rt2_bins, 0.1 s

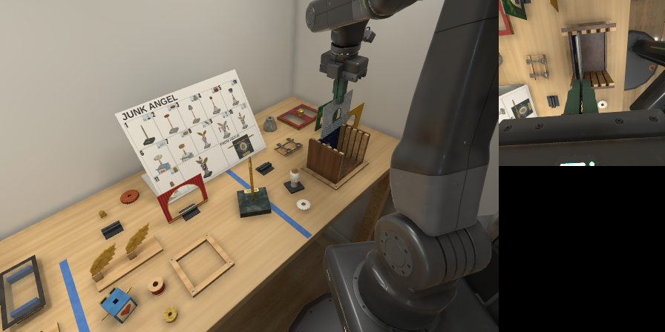R 64 -445 1096, -4 -4 -100, -59 81 -1, 2. Base. Camera 339 221 1454, -1 -76 -65, -100 7 -7

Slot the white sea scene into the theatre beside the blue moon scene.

0 128 127 124 128 130 129 249 128 128 128
